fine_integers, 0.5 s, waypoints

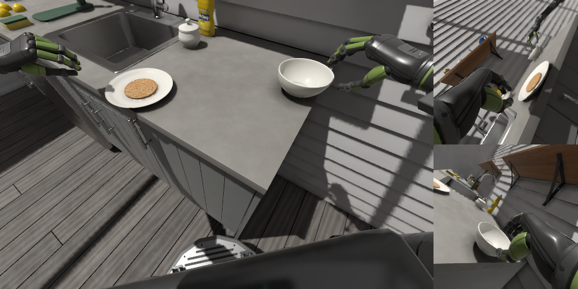R 418 -368 109, 60 21 -77, 72 26 64, 46, tips 15 17 124, 21 77 125, 4 78 125, -12 78 122, -27 80 109. L 608 289 83, 35 -70 -62, 14 69 -71, 15, tips 15 -32 124, 24 -61 126, 6 -62 125, -10 -40 66, -21 -39 60. Camera 93 -14 343, 59 -11 -80, -18 -98 0
41811,-36819,10898,15187,21479,7697,4584,1512,1665,12428,2078,7738,12520,444,7759,12490,-1226,7802,12185,-2747,7994,10923,60805,28930,8300,-110,25270,-11024,1481,1547,-3179,12445,2390,-6140,12568,588,-6181,12520,-976,-4043,6613,-2136,-3923,5972

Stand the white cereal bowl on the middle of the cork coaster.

43618,-35710,4057,15163,21502,7706,4597,1439,1645,12427,2075,7754,12520,441,7747,12491,-1231,7828,12181,-2743,7994,10920,60842,28929,8281,-118,25281,-11011,1518,1548,-3158,12449,2396,-6160,12574,587,-6200,12528,-976,-4042,6619,-2114,-3926,5984
